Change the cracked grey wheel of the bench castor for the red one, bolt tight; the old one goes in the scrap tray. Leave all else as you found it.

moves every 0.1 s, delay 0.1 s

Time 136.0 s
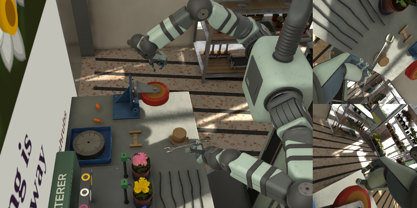C546 R507732531500600500585500553010t513523604i513556605m505537562r492534555e542648513 L541738437487515598501401515000t514467604i520454606m505456605r491464547e594678347

R506497532500483500500 L490491548500503502500
R505498527500486500500 L494495551501502502500
R504499520500487500500 L497498551501501502500
R502499511500483500500 L499499551500500502500
R502500503501475501500 L501499551500499502500
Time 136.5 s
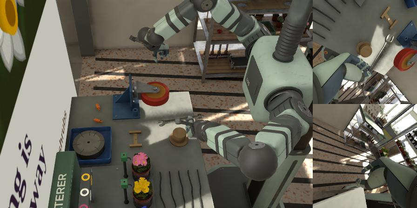C546 R509731545500600500568500573011t513523604i513556605m505537562r492534555e546641518 L537735460492514599504401515000t514467604i520454606m505456605r491464547e565663364

R501500500501463501500e518482488 L503500551500498502500
R501500500501453500500 L505501550500498502500
R501499500500449500500 L505501550500498502500t498488495m499504499
R501500500500448500500 L504502551500497502500e476500555
R501500501500448500500 L505502551500497502500e481501556
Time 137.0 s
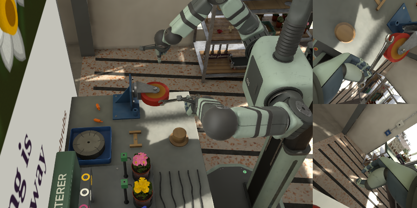C546 R509731545500600500494500600011t513523604i513556605m505537562r492534555e555632514 L538735490488514598506401515000t513467604i520454606m505456605r491464547e545660391

R501500501500448500500 L505502550500498502500
R501500500500448501500 L503503545500498502500
R501500500500448501500 L502505537500497501500
R500500500501449500500e517493552 L500505527500497501500
R500501500501449500500e513498541 L500505518
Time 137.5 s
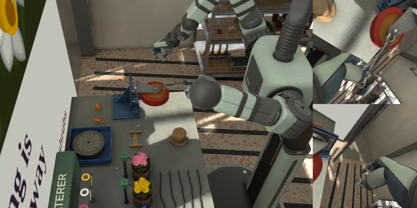C546 R509731545500600499415501552011t513523604i513556605m505537562r492534555e566623527 L539737514483514598508401515000t513467604i520454606m505456606r491464547e539660418

R501501500501450500500e505502528 L500502510500499501500
R500499500501450501500e501506530 L500501503
R501499499500448500500
R501500500500448500500 L501501500
R501500500500457500500
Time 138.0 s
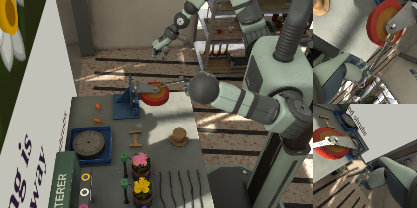C546 R509731545500600500407500464011t513523604i513556605m505537562r492534555e569625547 L538738518481514597508402516000t513467604i520454606m505456606r491464547e539662425

R501500500500468500500
R501500498500482500500
hold
hold
hold
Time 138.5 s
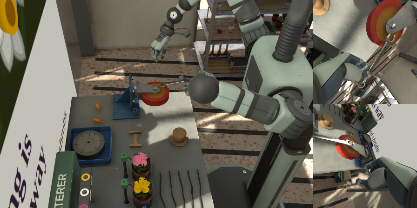C546 R509731546500600500428500430011t513523604i513556605m505537562r492534555e567630556 L538738518482514597508402516000t513467604i520454606m505456606r491464547e539662425

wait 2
R501499498 L501500498
hold
R501500498 Li498509496
L501500499
hold
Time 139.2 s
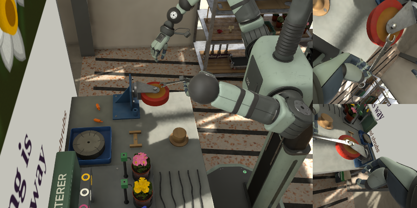C546 R509731545500600500428500431011t513523604i513556605m505537562r492534555e567630556 L538738518482514597508402516000t513467604i520454606m505456606r491464547e538662425

hold
L499500496
L497500494
L496501493
L496503494500500499500
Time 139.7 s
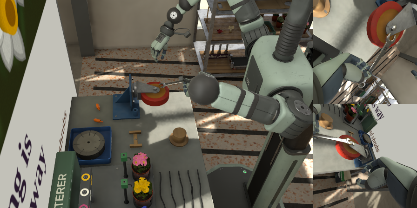C546 R509731545500600500428500431011t513523604i513556605m505537562r492534555e567630556 L538738517482514597508402516000t513467604i519454605m505456605r491464547e538662423

L498506496
L500508498
L501509499
L501509500
L501509500t498488496
